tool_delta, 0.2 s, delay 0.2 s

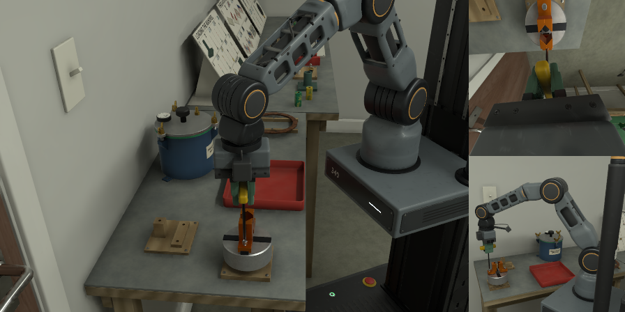R -2 478 718, 0 100 0, 100 0 -1, 15. Base. Camera 679, -2 48 87, 100 4 0

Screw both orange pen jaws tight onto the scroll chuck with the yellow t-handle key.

R499499500500500389485 B500500500
